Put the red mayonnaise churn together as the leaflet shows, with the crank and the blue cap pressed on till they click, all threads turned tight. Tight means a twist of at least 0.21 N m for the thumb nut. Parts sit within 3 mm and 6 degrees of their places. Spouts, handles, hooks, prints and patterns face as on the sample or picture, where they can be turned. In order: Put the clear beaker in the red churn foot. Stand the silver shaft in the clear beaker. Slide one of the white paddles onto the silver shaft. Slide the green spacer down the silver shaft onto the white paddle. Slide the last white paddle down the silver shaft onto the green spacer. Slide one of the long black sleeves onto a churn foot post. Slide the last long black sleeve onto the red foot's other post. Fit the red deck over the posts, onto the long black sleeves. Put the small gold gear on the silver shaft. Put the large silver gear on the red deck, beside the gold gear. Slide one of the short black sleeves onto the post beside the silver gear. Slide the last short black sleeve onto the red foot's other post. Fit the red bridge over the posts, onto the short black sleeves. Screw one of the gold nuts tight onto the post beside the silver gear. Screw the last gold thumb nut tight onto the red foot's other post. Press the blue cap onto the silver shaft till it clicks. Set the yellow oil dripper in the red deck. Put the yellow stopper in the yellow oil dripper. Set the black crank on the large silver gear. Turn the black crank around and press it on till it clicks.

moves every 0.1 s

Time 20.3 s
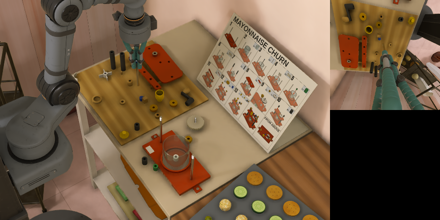C551 R478812548500600501494501400006e430721515

R523479455
R523479455
R523479455
R523479455
R523479455
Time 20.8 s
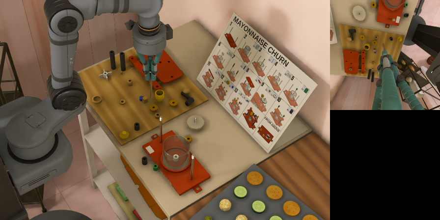C551 R489801526500600500495500400006e434720504

R523481455
R523484454499499500500
R524492453
R524501453
R522516457
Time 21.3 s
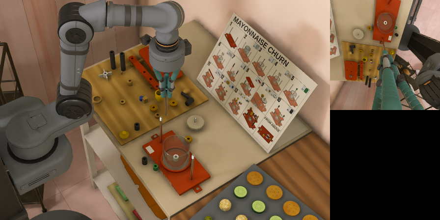C551 R503794498500600500495500400006e444721495

R519530463
R513541474
R508545484
R504542492
R502534497
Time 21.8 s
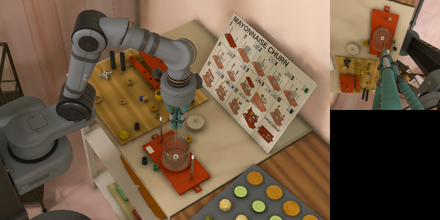C551 R509814485499600500496500400006e453723490

R500523500
R499515501
hold
R500502500
R500500500
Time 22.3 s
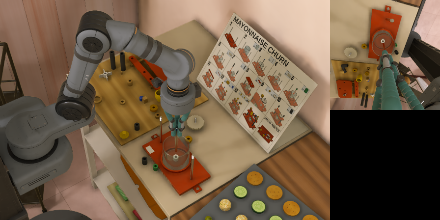C551 R510822485500600499496499400006e455723491

hold
hold
R500502500
R500504500
R500508500
R500510500
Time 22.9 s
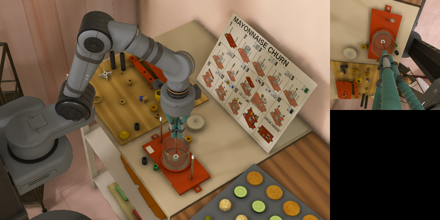C551 R509824485500600500496500400006e456724491

R500512500
R500512500
R500510500
R500507500
R500505500
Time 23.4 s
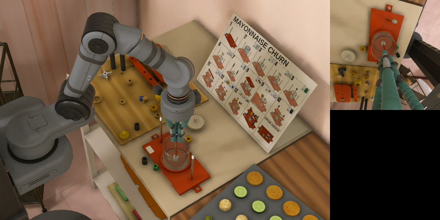C551 R510829485500600500496500400006e459725491

R500505500
R500506500
R500506500
R500505500
R500504500
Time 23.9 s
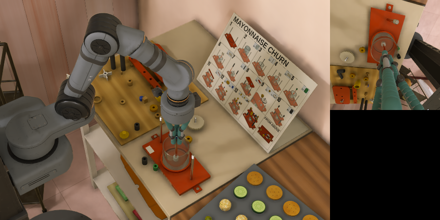C551 R510832485500600500496500400006e460725491

R500503500
hold
hold
hold
R500500500500500500520
hold
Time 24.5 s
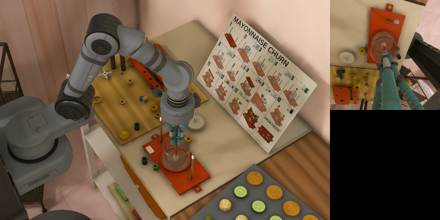C551 R510833485500600500496500400007e461726491

hold
hold
hold
hold
hold
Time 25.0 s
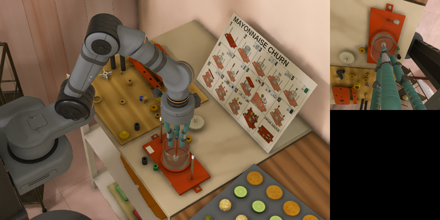C551 R510833485500600500496500400026e461726491

hold
R500493500500500500508
R500486500
R500477500
R498470502
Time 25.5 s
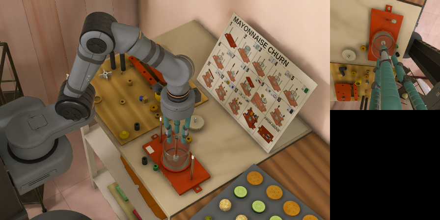C551 R510825485500600500496500400034e458724491

R492467511
R485469522
R478480533500497501500
R474494539500492501500
R473505540500484501500
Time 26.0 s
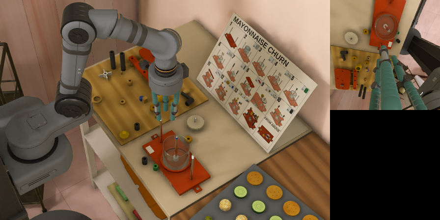C551 R499815500500600499504499400034e445721496

R472510541500478501500
R472514541500478500500
R472516542500480500500
R472517542500483501500
R472518542501485501500
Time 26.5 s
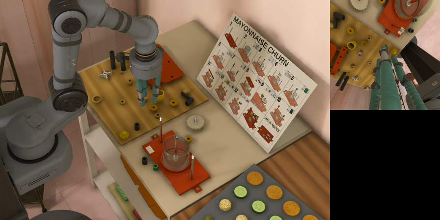C551 R484823523500600499540499408034e436721505

R472518541501486500500
R471517541501486500500
R471517542501486500500
R472518542501486500500
R472518541500486501500
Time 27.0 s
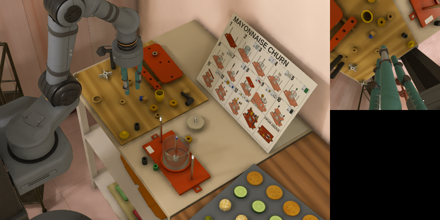C551 R469833545500600499563499422034e432722516

R472518541500485500500
R473518542501484500500
R472518541501482500500
R473517540501478500500
R474517539501477500500
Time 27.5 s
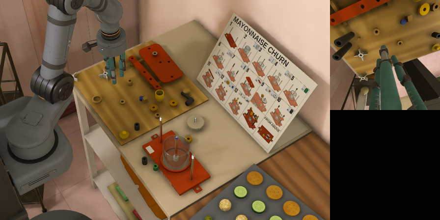C551 R454843567501600498586499448034e430726533

R475517538501483501500
R477517536501490501500
R480515531501495500500
R483513525
R489510516
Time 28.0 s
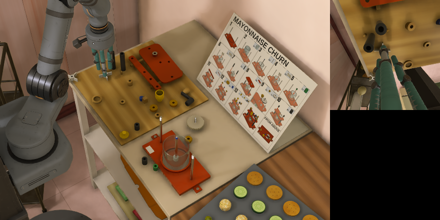C551 R442851584501600499592499461034e426733548

R494507509
R498503504
hold
hold
hold
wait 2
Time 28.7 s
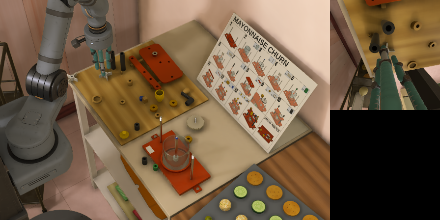C551 R442853585500600499592499461034e426734550

hold
R501500500
hold
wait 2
R500504500
R500508500501501500500
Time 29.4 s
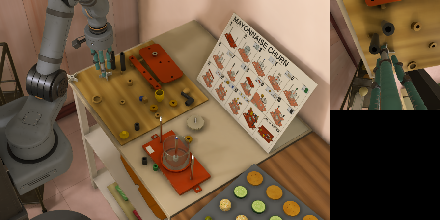C551 R442853585500600499592499461034e426734550

R500513500
R500515500
R499513500
R500508500
R500503500
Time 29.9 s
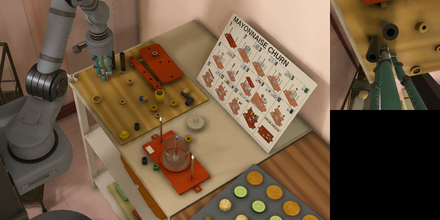C551 R442860585500600500592500460034e428737554

hold
hold
hold
R500500500500500500483
hold
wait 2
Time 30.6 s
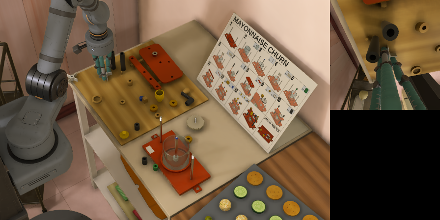C551 R442860585500600500592500460022e428737554

hold
hold
hold
hold
R500494500500500500494
R501487498
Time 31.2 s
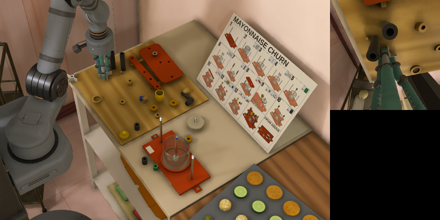C551 R442859585500600500592500460020e427737553

R506479491e496488484
R513473481
R519472471499501500505
R524475465499503500500
R525480465499512501500
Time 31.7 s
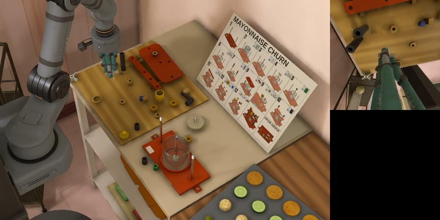C551 R451844572500600501590500456020e428728539

R523483466499522501500
R524483465499525500500
R526482463499523500500
R527482460499520500500
R528482460499518500500
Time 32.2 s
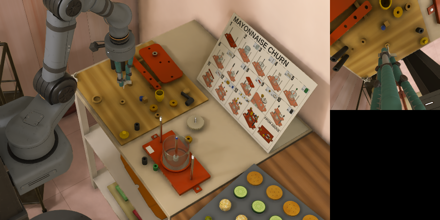C551 R465835552500600501565501424020e431723523

R528483460499516500500
R528483460499515500500
R528482460499515500500
R528482460499516500500
R528483460499516500500
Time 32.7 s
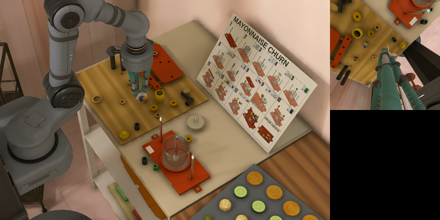C551 R480825530500600500539500408020e433721510

R528483460499516500500
R528482460499516500500
R528483460499517500500
R528485460500520500500
R527486461500523500500
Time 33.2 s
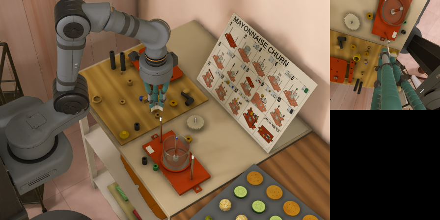C551 R495816509499600501506501400020e440721501

R525489464499523500500
R523493467499521500500
R524500466499513499500
R525506465500505499500
R520514472
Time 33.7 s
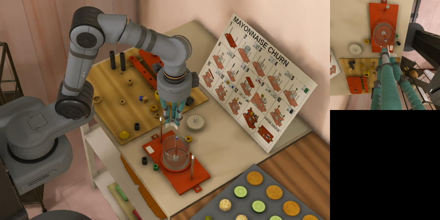C551 R508815490499600500481500402020e451722493

R512520482
R505518493
R501511499
R500505500
R500502500
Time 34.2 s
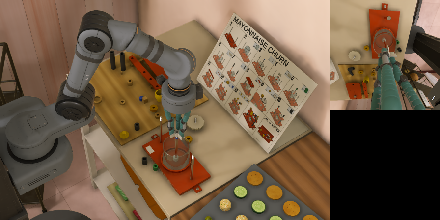C551 R510822487500600500481500402020e456724491

hold
hold
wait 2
R500502501499500500500
R500504501
R500505500
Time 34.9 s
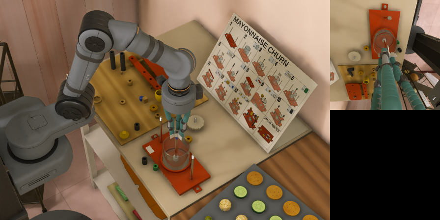C551 R510823487500600499481499402020e457724492

R500505500
R500505500
R500504500
R499503500
hold
